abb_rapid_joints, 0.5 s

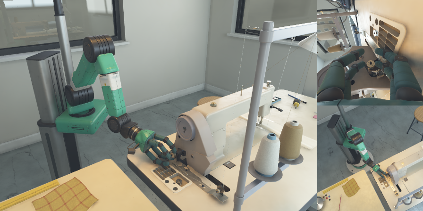R joints 42 40 126 -20 -58 -168, 568 -353 42, 87 -38 -33, -24 25 -94, 23, tips 18 -20 146, 18 19 147, -18 20 146, -18 -20 146. Torso joints 608. Camera 642 -1097 601, -14 90 -42, 99 15 -1
MoveAbsJ [41.6,40.2,125.8,-20.2,-57.9,-167.7], vmax, fine, tool0;
g_MoveTo 23.3;
Set_thumb [18.4,-20.4,146.4];
Set_index [18.4,18.9,146.7];
Set_middle [-18.4,20.3,146.3];
Set_ring [-18.4,-20.1,146.2];
Set_torso [607.6];

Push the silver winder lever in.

MoveAbsJ [43.8,39.3,127.8,-22.3,-59.0,-167.6], vmax, fine, tool0;
g_MoveTo 26.2;
Set_thumb [18.4,-21.5,146.4];
Set_index [18.4,20.7,147.0];
Set_middle [-18.4,21.1,146.7];
Set_ring [-18.4,-22.1,146.0];
